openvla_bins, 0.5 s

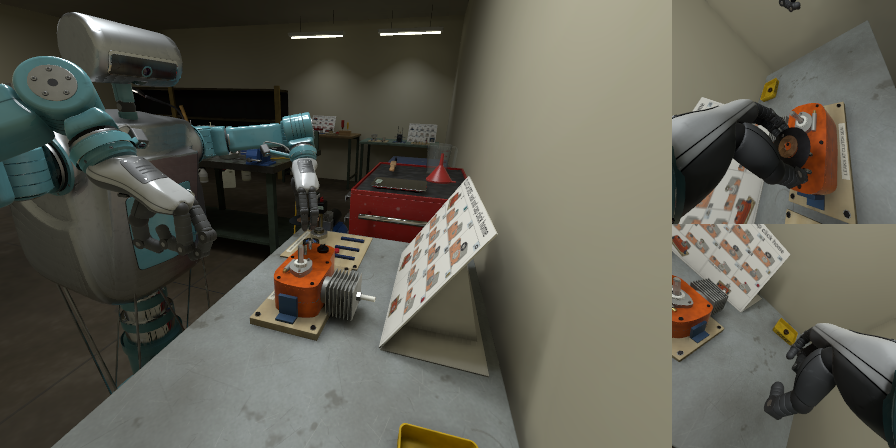R -214 46 402, -3 93 37, 95 13 -27, 27, tips 16 18 106, 16 76 108, 6 43 74. L -75 -13 705, -3 93 37, -34 -36 87, 64, tips 15 -7 125, 24 -86 126, 6 -85 126. Base. Camera 430, 3 -93 -37

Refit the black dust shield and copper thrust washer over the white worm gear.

128 128 128 128 128 128 71 128 128 128 128 128 128 128 128 128 129 142 71 126 185 151 165 128 128 128 128 128 128 128 128 128 128 128 128
